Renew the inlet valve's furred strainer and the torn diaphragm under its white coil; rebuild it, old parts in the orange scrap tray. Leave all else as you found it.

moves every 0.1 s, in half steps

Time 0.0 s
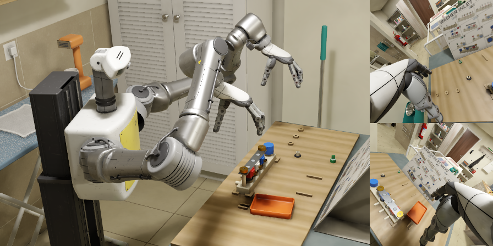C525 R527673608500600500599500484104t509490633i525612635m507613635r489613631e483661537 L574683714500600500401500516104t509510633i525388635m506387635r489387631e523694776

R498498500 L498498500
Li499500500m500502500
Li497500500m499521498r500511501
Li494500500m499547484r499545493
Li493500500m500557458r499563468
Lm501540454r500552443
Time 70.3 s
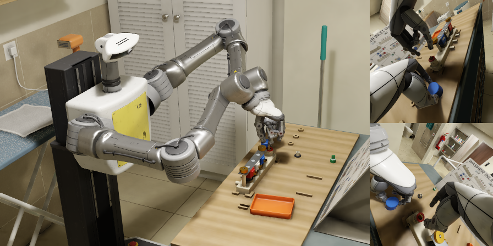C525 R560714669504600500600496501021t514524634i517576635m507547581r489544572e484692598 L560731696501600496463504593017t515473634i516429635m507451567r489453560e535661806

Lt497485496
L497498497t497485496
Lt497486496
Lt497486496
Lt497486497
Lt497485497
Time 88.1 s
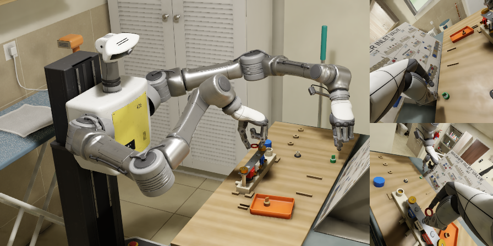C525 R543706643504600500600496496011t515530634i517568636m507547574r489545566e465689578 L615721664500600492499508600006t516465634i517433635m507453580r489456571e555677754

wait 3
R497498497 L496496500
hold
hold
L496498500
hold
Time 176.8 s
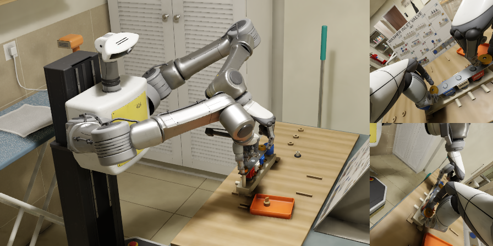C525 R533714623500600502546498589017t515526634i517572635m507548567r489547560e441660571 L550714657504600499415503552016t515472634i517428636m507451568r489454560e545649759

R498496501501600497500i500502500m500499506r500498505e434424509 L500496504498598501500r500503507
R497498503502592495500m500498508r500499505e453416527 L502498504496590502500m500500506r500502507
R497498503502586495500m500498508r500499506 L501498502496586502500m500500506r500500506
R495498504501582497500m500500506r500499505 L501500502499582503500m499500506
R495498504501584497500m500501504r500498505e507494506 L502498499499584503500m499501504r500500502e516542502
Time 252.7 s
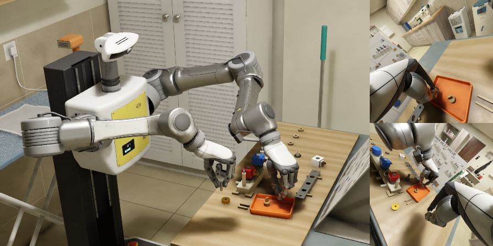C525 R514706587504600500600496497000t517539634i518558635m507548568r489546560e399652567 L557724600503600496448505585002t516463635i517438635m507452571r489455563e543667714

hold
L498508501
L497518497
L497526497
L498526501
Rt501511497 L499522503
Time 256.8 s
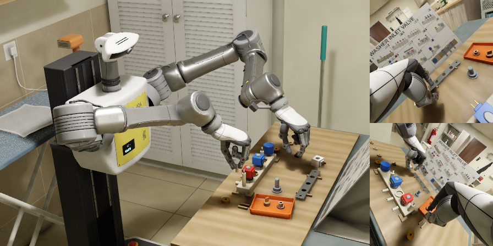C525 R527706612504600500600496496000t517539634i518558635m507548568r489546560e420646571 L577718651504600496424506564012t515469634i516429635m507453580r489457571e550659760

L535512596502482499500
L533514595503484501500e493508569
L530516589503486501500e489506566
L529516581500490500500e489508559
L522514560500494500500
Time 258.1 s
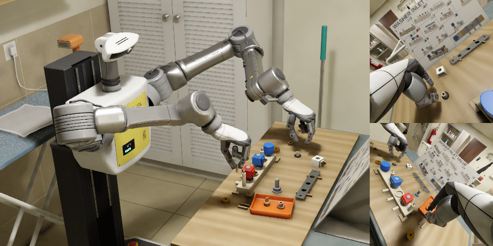C525 R527706612504600500600496496000t517540634i518558635m507548568r489546560e420647571 L588723680504600497415505553012t515469634i516429635m507453580r489457571e547662784

hold
Rt501510497 L497498499
Rt501510497
Rt501511497
Rt501511497
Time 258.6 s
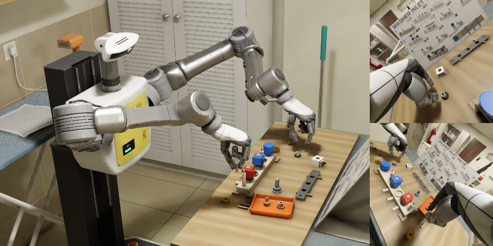C525 R527706612504600500600496496000t517539634i518558635m507548568r489546560e420647571 L588723680504600497415505553012t515469634i516429635m507453580r489457571e547662783

Rt501511497 L493502499
Rt501511496 L485512496
Rt501511496 L482524495
Rt501511496 L487536495
Rt501510497 L490540498
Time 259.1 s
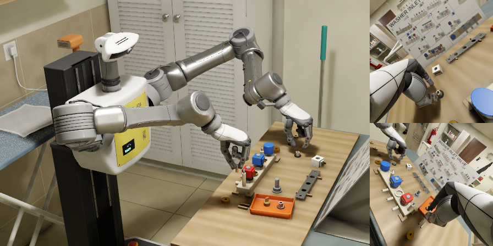C525 R527706612504600500600496496000t517540634i518559635m507548568r489546560e420647571 L585728679504600497415505553012t515469634i516429635m507453580r489457571e548665782

Rt501510497 L496530500
R498498501t501510497 L496518502
Rt501511497
Rt501511497 L498500501
Rt501511496
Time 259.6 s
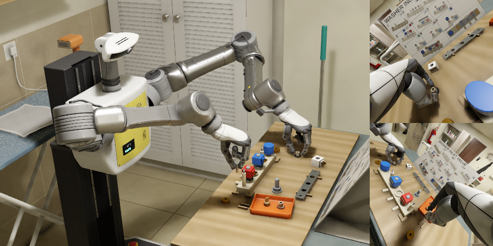C525 R527706612504600500600496496000t517540634i518559635m507548568r489546560e420647571 L585732679504600497415505553012t515469634i516429635m507453580r489457571e549667782

Rt500511496
Rt500510496 Lt500498500i500503500
Rt500510497 Lt500496500i500505500
Rt500510497
Rt500511497 Lt501497500i501505500
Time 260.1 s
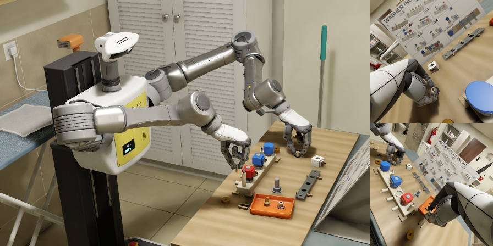C525 R527706612504600500600496496000t517539634i518558635m507548568r489546560e420647571 L585732678504600497415505553007t516466634i517434636m507453580r489457571e549667782

Rt500511497 Lt501497500i501505500
Rt500511496 Li501505500
Rt500511496 Lt500497500i500505500
Rt500511496 Lt500498500i500503499
Rt500510497 Lt500494498i501506497m500500497r500500497
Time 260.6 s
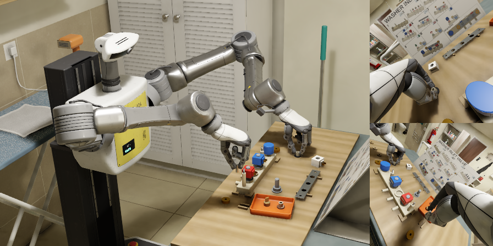C525 R527706612504600500600496496000t517540634i518559635m507548568r489546560e420647571 L585732678504600497415505553002t516464634i517438636m507453580r489457571e549667782

Rt500510497 Lt500494498
Rt500510497 Lt501492498i501507498m500500496r500500497
Rt500511496 Lt501493499m500500497r500500497
Rt500511496 Lm500500497r500500497
Rt500511497 Lt500493498m500500497r500500497
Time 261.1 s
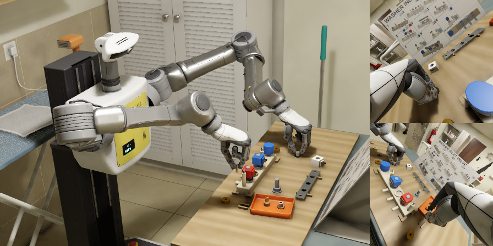C525 R527706612504600500600496496000t517540634i518559635m507548568r489546560e420647571 L585732678504600497415505553002t516463634i517439635m507453575r489456567e549667782

Rt500510497
Rt500511497 L496494500t500493498m500500497r500499498
Rt500511496 L494484496
Rt500511496 L487466490502502499500
Rt500511496 L478448484502504499500e495470483
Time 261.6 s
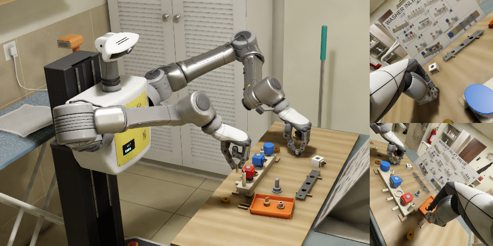C525 R527706612504600500600496496000t517540634i518559635m507548568r489546560e420647571 L584729678504600497416505553002t516463634i517439636m507453571r489456563e549666781

Rt500510497 L466432473500506500500e492460477
Rt500510497 L455422463500508500500e491456474
Rt500511497 L447420453500510500500e492458466
Rt500511496 L439426446500512500500e492460458
Rt500511496 L433436442500512500500e493462449
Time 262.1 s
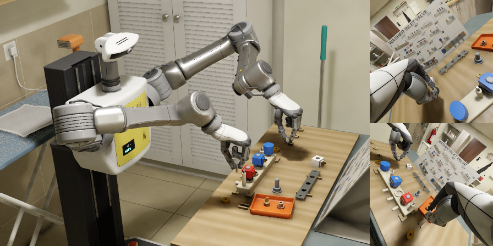C525 R527706612504600500600496496000t517540634i518559635m507548568r489546560e420647571 L572711667504600497420505560002t516463634i517439636m507453571r489455563e546655775

Rt500511496 L427450438500512500500e495466443
Rt500510497 L421466434501512502500
Rt500510497 L419480430501512502500
Rt500511497 L419498430500512500500
Rt500511497 L422514431500510500500
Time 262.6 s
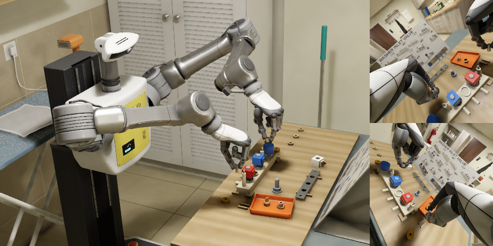C525 R527706611504600500600496496000t517540634i518558635m507548568r489546560e420647571 L553704650504600497426505568002t516463634i517439636m507453571r489455563e545649759

Rt500511496 L431530443500508500500e502506429
Rt500511496 L448540457498506501500e502512445
Rt500511496 L470550476
Rt500511497 L488558492
Rt499510497 L498558501
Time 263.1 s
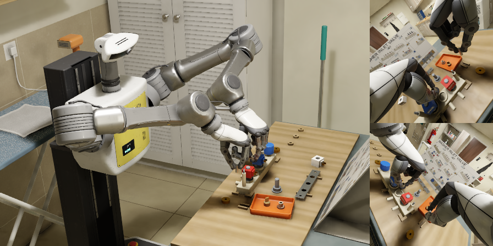C525 R527706611504600500600496496000t517540634i518559635m507548568r489546560e420647571 L542715640504600497429505571002t516463634i517439636m507453571r489455563e546652746

Rt499511496 L499548503
Rt499511496 L497530503
Rt499511496
Rt499511497 Lt500493498m500499499r500499499
Rt499511497 L501498502t500493498
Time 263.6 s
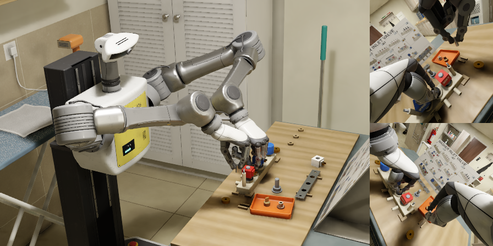C525 R527706611504600500600496496000t517540634i518559635m507548568r489546560e420647571 L542722640503600496430505571002t516463634i517439636m507453571r489455563e548657745

Rt499511496 Lt500493498
Rt499511496 L499500503t500493498
Rt499511496 L499502503t500493498
Rt499511496 L499506503t500493498
Rt499511496 L499508503t500493498
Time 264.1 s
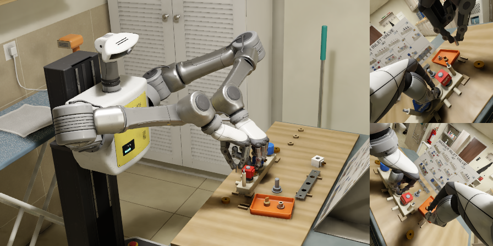C525 R527706611504600500600496496000t517540634i518559635m507548568r489546560e420647571 L542723640503600496429505571002t516463634i517439636m507452570r489455562e549658745

Rt499511496 L499508503t500493498
Rt499511497 L499506503t500493498
Rt499511497 L499504503t500493498
Rt499511497 Lt500493498
Rt499511496 Lt500493498
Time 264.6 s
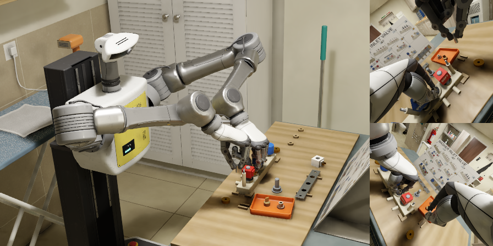C525 R527706611504600500600496496000t517540634i518559635m507548568r489546560e420647571 L542725640503600496429505571002t516463634i517439636m507452570r489455562e549659745

Rt499511496 Lt500493498
Rt499511496 Lt500493498
Rt499511496 Lt500493498
Rt499511496 Lt500493498
Rt499511496 L499498503t500493498
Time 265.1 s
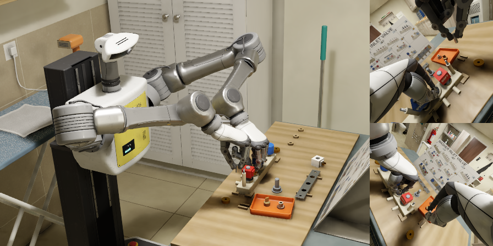C525 R527706611504600500600496496000t517540634i518559635m507548568r489546560e420647571 L542725640503600496429505571002t516463634i517439636m507452570r489455562e549659745

Rt499511497 Lt500493498
Rt499511497 Lt500493498
Rt499511497 Lt500493498
Rt499511496 Lt500493498
Rt499511496 Lt500493498
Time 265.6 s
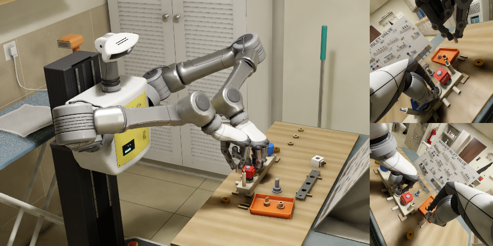C525 R527706611504600500600496496000t517540634i518559635m507548568r489546560e420647571 L542725640503600496429505571002t516463634i517439636m507452570r489455562e549659745

Rt499511496 L499500503t500493498
Rt499511496 L499502503t500493498i501506498
Rt499511496 L499502503t499493498
Rt499511496 Lt499493498
Rt499511496 Lt499493498
Rt499511497 Lt499493498
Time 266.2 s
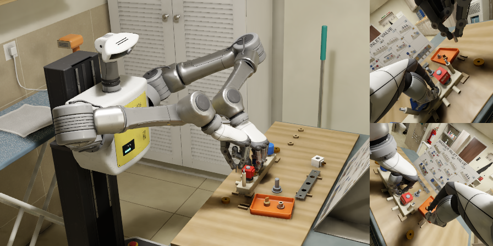C525 R527706611504600500600496496000t517540634i518559635m507548568r489546560e420647571 L542725640503600496429505571002t516463634i517439635m507452570r489455562e549659745

Rt499511497 Lt500495499i501505499
Rt499511497 Lt500498500i500502500
Rt499511496 Lt500501500i500500499
Rt499511496 Li500499500
Rt498511496 Lt500501500i500499500
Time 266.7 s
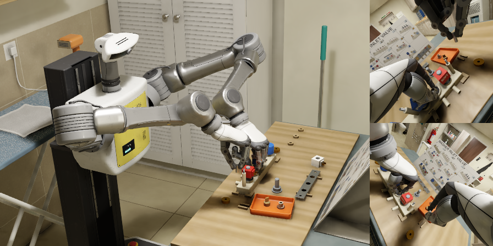C525 R527706611504600500600496496000t517540634i518559635m507548568r489546560e420647571 L542725640503600496429505571004t516465635i517438635m507452570r489455562e549659745

Rt498511496 Li500499500
Rt498511496 Lt500503500i500497500
Rt498511496 Lt499505500i499492500m500500502r500501503
Rt498511496 Li499493500m500502504r500501505
Rt498511496 Lt500502500m500501504r500501506
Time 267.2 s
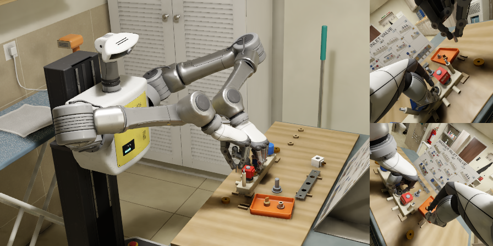C525 R527706611504600500600496496000t517540634i518559635m507548568r489546560e420647571 L542725640503600496429505571012t515470635i517431636m507453572r489455565e549659745

Rt498511497 Lr500501505
Rt498511497 Lm500500502r500501504
Rt498511496 Lm500500502
Rt498511496 Lm500500502
Rt498511496 L499496503m499500502
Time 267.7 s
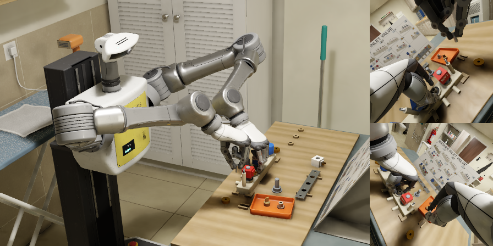C525 R527706611504600500600496496000t517540634i518559635m507548568r489546560e420647571 L542725640503600496429505571012t515470635i517429636m507453576r489457571e549659745

Rt498511496 L499488503m499500502
Rt498511496 L499474503m500500502
R502496510t498511496 L499452503m500500503e487470501
R509492520500498500500t498511497 L499434503e484458507
R516486537500496500500t498511497 L503424507500502500500m500499502e482456514
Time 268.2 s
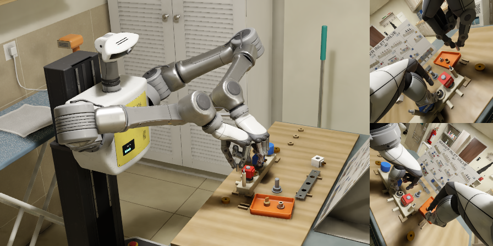C525 R528705613504600500600496496000t517540634i518559635m507548568r489546560e421646572 L542717640503600496429505571012t515470635i517429636m507454580r489457571e547653746

R524484551500494500500t498511496 L509430516500504500500
R534484568499490498500t498511496 L527446536500506500500
R541486578499488498500t498511496 L544466555502510499500
R544496586501488497500t498511496e571490532 L557490571502512499500
R541508585501488497500t498511496e568496531 L560508577501514502500
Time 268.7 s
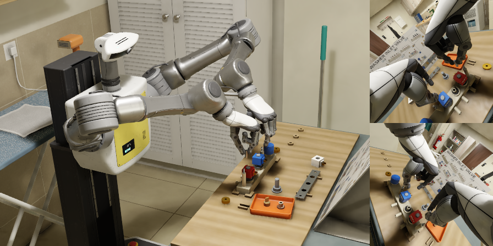C525 R536702630505600500600495505000t517540634i518559635m507548568r489546560e435643578 L550706650503600497434505575013t515470635i516429636m507453580r489457571e546650760

R531526567501488497500t498511496e560508522 L556518574501514502500
R520542546501492497500t498511496 L548522564500510500500
R510558522501496497500t498511497 L535518546500506500500
R501564506t498511497 L524514529
R497556499t498511496 L511506515
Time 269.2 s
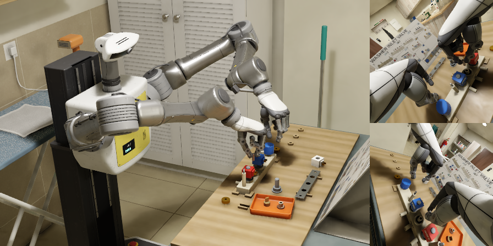C525 R542714640506600501599494511000t517540634i518559635m507548568r489546560e446648580 L562710664502600497441504580013t515470635i516429636m507453580r489457571e546656777

R497538499t498511496
R498518501t498511496
Rt498511496
Rt498511496
Rt498511496
R497498499t498511496
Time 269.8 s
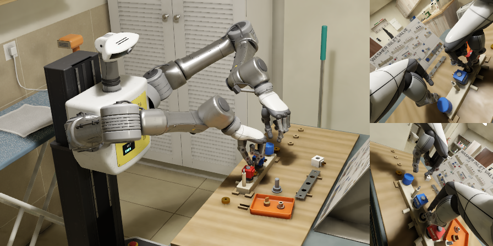C525 R542719640506600501599494511000t517540633i518559635m507548568r489546560e448651579 L562711665502600497441504580013t515470635i516429636m507453580r489457571e546656777

Rt497511496
Rt497511497 L497498499
R497498499t497511497
Rt497511496 L497498499
Rt497511496
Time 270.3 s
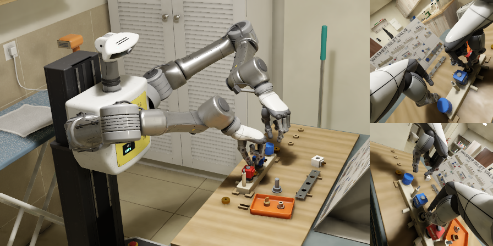C525 R542719640506600501599494511000t517540634i518559635m507548568r489546560e447652578 L562711665502600497441504580013t515470635i516429636m507453580r489457571e546656777

Rt497511496
Rt497511496
R498500501t497511496
R498502501t497511496
R498504501t497511496
R499504503t497511496
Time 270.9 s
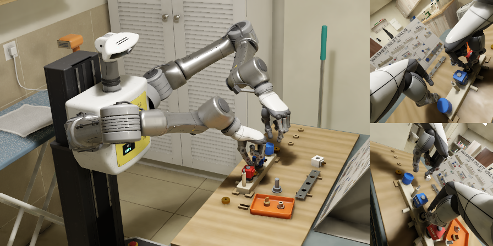C525 R542720640506600501599493511000t517540633i518559635m507548568r489546560e448652578 L562711665502600497441504580013t515470635i516429636m507453580r489457571e546656777

Rt497511496i502489496
Rt497511496
Rt497511497
Rt497511497
Rt497511496
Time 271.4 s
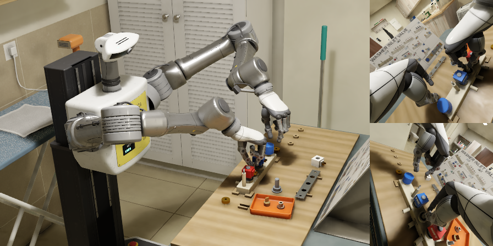C525 R542720640506600501599494511000t517539634i518558635m507548568r489546560e448652578 L562711665502600497441504580013t515470635i516429636m507453580r489457571e546656777

Rt497511496
Rt497511496
Rt497511496
R499500503t497511496
Rt497511496
R498498501t497511496
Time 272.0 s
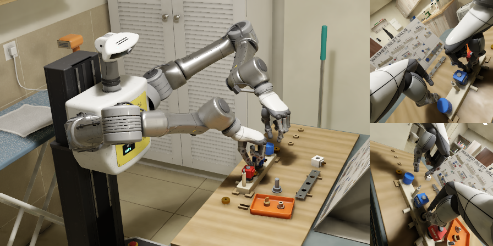C525 R542720640506600501599494511000t517540633i518558635m507548568r489546560e448652578 L562711665502600497441504580013t515470635i516429636m507453580r489457571e546656777

Rt497511496
Rt497511496
Rt497511497
R497498499t497511497
R497500499t497511496
Rt497511496
R498502501t497511496
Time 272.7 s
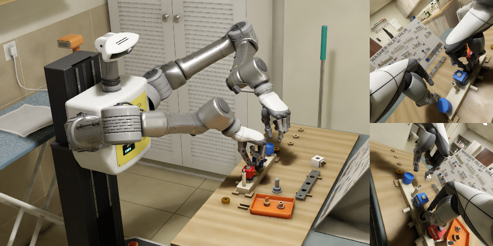C525 R542721640506600501599494511000t517540634i518558635m507548568r489546560e448652578 L562711665502600497441504580013t515470635i516429636m507453580r489457571e546656777

R498502501t497511496
Rt497511496
Rt497511496
Rt497511496
Rt497511496
Rt497511496
Rt497511497
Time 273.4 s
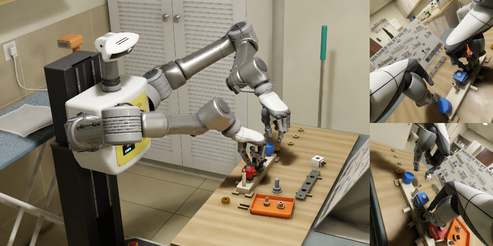C525 R542721640506600501599494511000t517540633i518558635m507548568r489546560e448653578 L562711665502600497441504580013t515470635i516429636m507453580r489457571e546656777

R498500501t497511497
R498504501t497511496
R496508502t497511496
R496510502t497511496
R498508501t497511496
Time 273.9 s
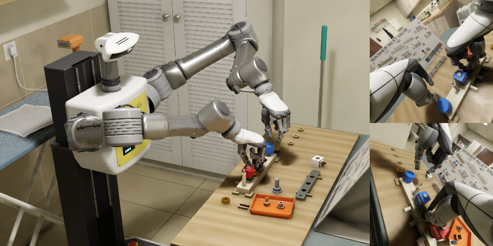C525 R542723640506600501599493511000t517540634i518558635m507548568r489546560e449654578 L562711665502600497441504580013t515470635i516429636m507453580r489457571e546656777

R498506501t497511496
Rt497511496
Rt497511496
Rt497511496
Rt498508497i502492497 L500500500t500501500i500499500
Rt499503499i500497499 L509502500t500504500i500496500
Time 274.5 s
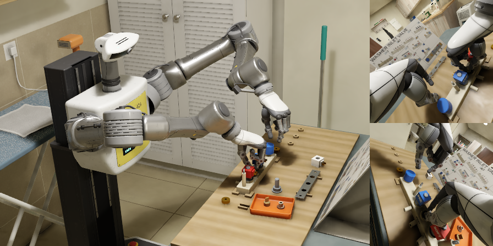C525 R542724640506600501599494511000t517539633i518558635m507548568r489546560e449655578 L562711665502600497441504580013t515470635i517429636m507453580r489457571e546656777

Rt500499500i499500500 L523506499t499507500i500492500e503502492
Ri499501500 L544510496500498500500t499510500i500490500
R497496499i500501500 L562512492500494500500t498511500i499489500
R497488499t500499500i500501500 L579518492499490498500i500492500
R498474501t500497500i500503500e495478509 L590520491499488498500
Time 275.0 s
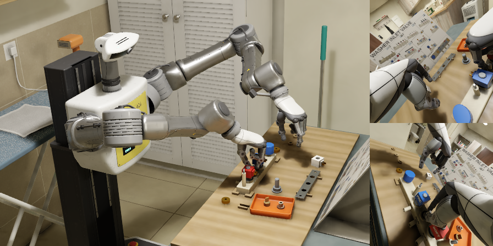C525 R542722640506600501599493511001t516537634i517561636m507548568r489546560e449654578 L578715663502600497437504577034t513484635i516414636m507453581r489457571e548658774

R498452501t499493500i499509499m500500502r500499503 L594522491499488498500
R500434500t499493501i499510500m500500505r500498506 L593524492499488498500
R502434495500504500500m500499504r500497507 L582526493499490498500e514524461
R510444487498508501500t500499500m500499507r500499506 L569526494499490498500e511520465
R524468470498516501500m500500505r500500505 L550522495
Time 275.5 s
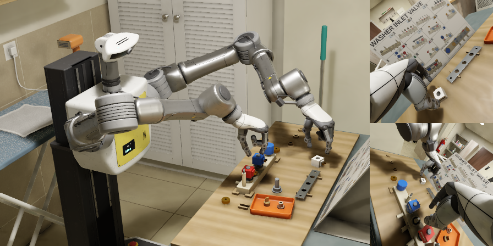C525 R544708638506600500600494507012t515531634i517571636m507547575r489543569e445645581 L599721661502600497430503571035t513484635i517414636m507453581r489457571e551664766

R539488455500522500500m500501504r500500503 L531516497
R546512445501524502500m500500502r500500502 L515508500
R548526444501526502500m499500502e532516508 L504502500
R543534448498524501500
R537532455497522499500m500500502
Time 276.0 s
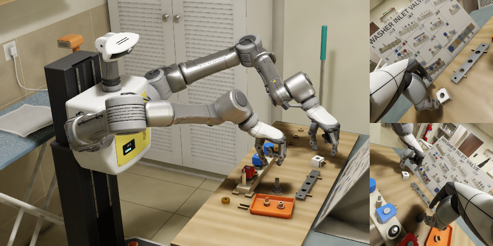C525 R556713625504600500599496486012t515531634i517571636m506547579r489544571e451647583 L602723661503600497430504571035t513484635i517414636m507453581r489457571e552666764

R527528466499514498500
R518520477499508498500
R510510487
hold
hold
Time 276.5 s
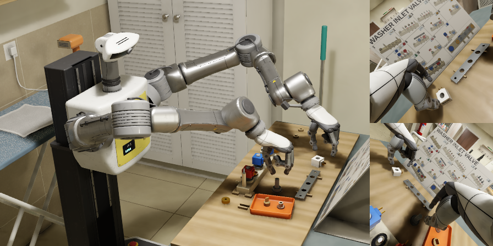C525 R559717620505600499598495481012t515531634i517571636m507547580r489544571e454651583 L602723661503600497430504571035t513484635i517414636m507453581r489457571e552666765

hold
R493506510 L490502498
R491516519 L483506496
R493532518 L482516499
R495540509 L487522501
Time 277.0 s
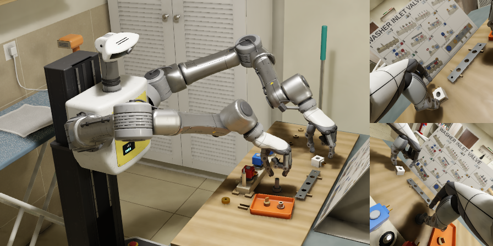C525 R558722623505600499598495481012t515531634i517571636m507547580r489544571e455653583 L600726660503600497430504571035t513484635i517414636m507453581r489457571e552666765

R497538503 L494530501
R498526501e511514500 L497532499
R496512502 L497528499
R496502502 L498518501
L496508502
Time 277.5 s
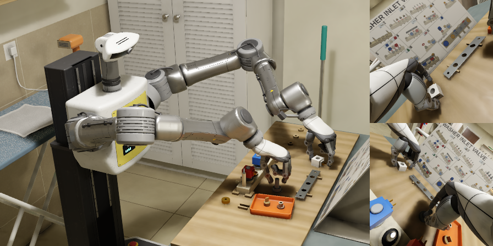C525 R558727623505600499598495481012t515531634i517571636m507547580r489544571e456655582 L600732660503600497430504571035t513484635i517414636m507453581r489457571e553670765

hold
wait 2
Rt500502501i500496500
Rt500503501i500494500
Rt500504500i500494500
Rt501506500i501494500
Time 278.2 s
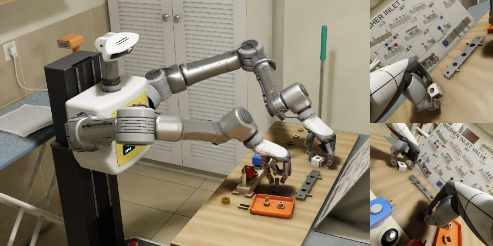C525 R558727623505600499598495481007t516534635i517566636m507547580r489544571e456655582 L600733660503600497430504571035t513484635i517414636m507453581r489457571e553671765

Rt501505500i501494500
Rt501505500i501494500
Rt500503499i500496499
Rt501508497i501492496m500500498r500500498
Rt501513495i502487494m500500496r500500497
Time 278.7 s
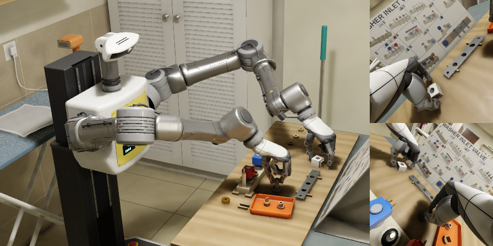C525 R558726623505600499598495481002t516536635i517562636m507547580r489544571e456655582 L600733660503600497430504571035t513484635i517414636m507453581r489457571e553671765

Rt501514495r500500497
Rt501513496i502488496m500500497r500500497
Rt501513496m500500497r500500497
Rt501513496m500500497r500500497
Rt501513496m500500497r500500497
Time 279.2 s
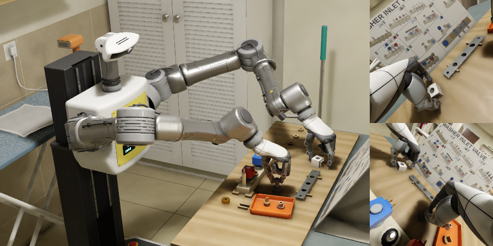C525 R558727623505600499598495481001t516537634i517561635m507548574r489544566e456655582 L600733660503600497430504571035t513484635i517414636m507453581r489457571e553671765

Rt501513496m500500497r500501497
Rt501513496m500500497r500501497 Lt501493500i499504500
Rt501513496m500500497 Lt502491500i500505500
Rt501513496m500500497r500501498 Li500505500
Rt501513496m500501497 Lt500500499i500506500
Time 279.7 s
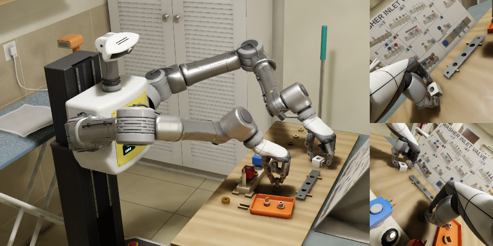C525 R558727623505600499598495481001t516537634i517561635m507548569r489545562e456655582 L600733660503600497430504571025t514477635i516418636m507453581r489457571e553671765

Rt501513496r500501499 Li500506500
Rt501513496r500501499 Lt500499499i500502499
Rt501513496 Lt501493500i501505499m500500498r500500499
Rt501513496 Lt501491499i501506499m500500496r500500497
Rt501513496 Lt500493499
